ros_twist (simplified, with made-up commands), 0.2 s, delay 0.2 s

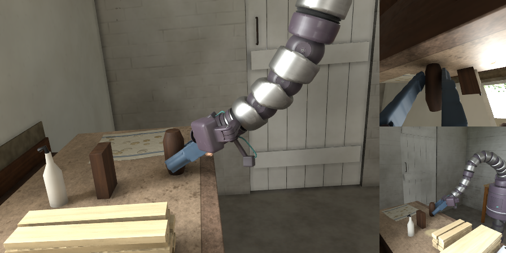R 781 -225 35, 78 -25 -58, 31 95 0, 51. Camera 693 523 367, 5 -95 -30, -100 -3 -8

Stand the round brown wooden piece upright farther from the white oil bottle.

twist: {linear: {x: 0.004, y: 0.009, z: -0.002}, angular: {x: 0.00, y: 0.00, z: 0.01}}
gripper: {position: 0.069}
